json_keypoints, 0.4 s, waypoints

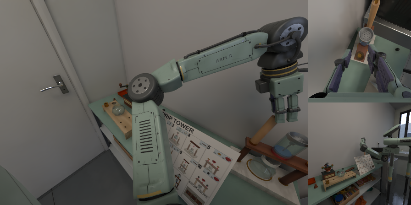R 658 -224 1123, 7 -51 -86, -99 -13 0, 40. Base. Camera 235 39 1347, 73 36 -57, 44 -90 0
{"arm": {"points": [649.4, -163.3, 1225.9, 687.3, -220.1, 1122.8, 627.8, -227.9, 1122.7]}, "base": [0.0, 0.0, 0.000]}

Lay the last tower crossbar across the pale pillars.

{"arm": {"points": [649.1, -163.2, 1261.7, 686.9, -220.0, 1158.5, 627.4, -227.7, 1158.3]}}
